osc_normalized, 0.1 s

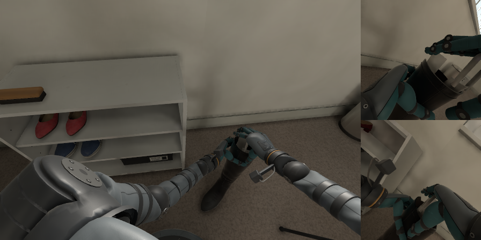R 532 70 469, 23 35 -91, 51 75 42, 96, tips 15 -12 123, 21 106 124, 4 106 125, -12 107 122, -28 104 102. L 567 67 391, 58 -76 -31, -80 -61 0, 96, tips 16 18 119, 21 -107 124, 4 -105 125, -12 -103 122, -28 -101 104. Camera 114 48 1033, 51 40 -76, 62 -79 0

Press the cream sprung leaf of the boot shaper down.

[-0.001, 0.004, 0.007, 0.000, 0.000, 0.000, -1.00, 0.000, 0.000, 0.000, 0.000, 0.000, 0.000, 0.000, 0.000, 0.000, 0.000, 0.000, 0.000, 0.000, 0.000, 0.000, 0.000, 0.000, 0.000, 0.000, 0.000, 0.000, -0.98, 0.000, 0.000, 0.000, -0.002, 0.009, -0.005, 0.000, 0.007, -0.006, 0.000, 0.000, 0.000, 0.000, 0.000, 0.000]
